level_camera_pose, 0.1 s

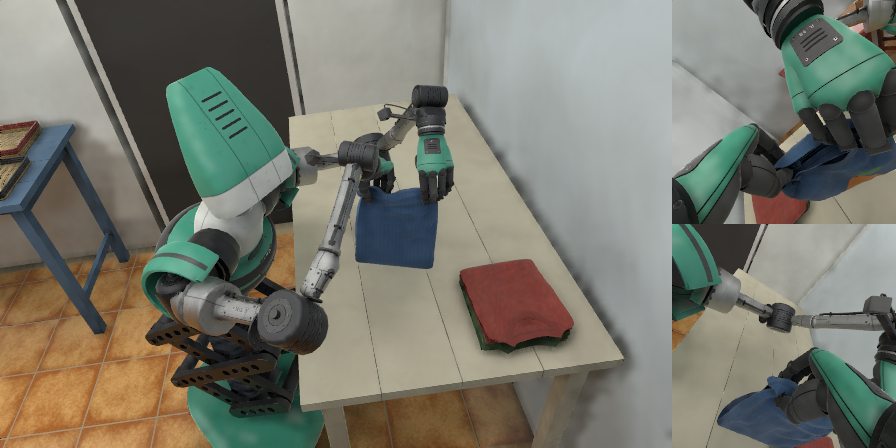R 5 685 895, 2 100 7, 26 -7 96, 4, tips 15 39 123, 23 57 126, 4 57 125, -13 53 123, -28 52 109. L 131 686 875, -2 99 -11, 5 11 99, 0, tips 14 -41 123, 16 -57 126, 3 -54 125, -12 -49 121, -27 -50 109. Base. Camera 1751, -7 65 76, 99 11 0
R501671474502600507526493596004t500500500i500500500m500500500r500500500l500500500 L533672469498599489505511599000t500500500i500500500m500500500r500500500l500500500 B500500500

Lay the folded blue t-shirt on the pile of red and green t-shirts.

R501671473501600507526493596000t503526488i497483493m501491496r500498499 L533672468498599490505510599000t504473487i503520492m501507496r500499500 B501497500
